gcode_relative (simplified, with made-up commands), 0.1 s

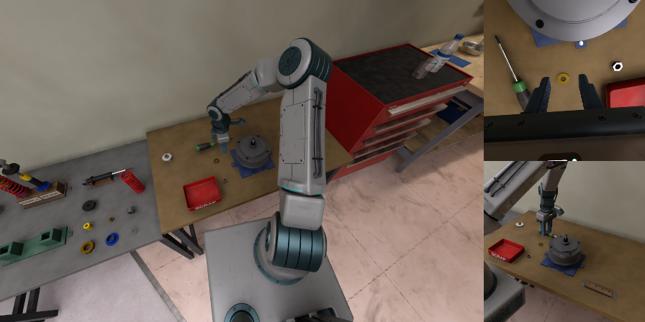R 550 99 112, 0 0 -100, -100 -2 0, 40. Base. Head -12 55. Camera -6 134 797, 55 -12 -82, -22 -98 0

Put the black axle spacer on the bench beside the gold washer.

G91 G1 X-2.5 Y-17.5 Z14.9
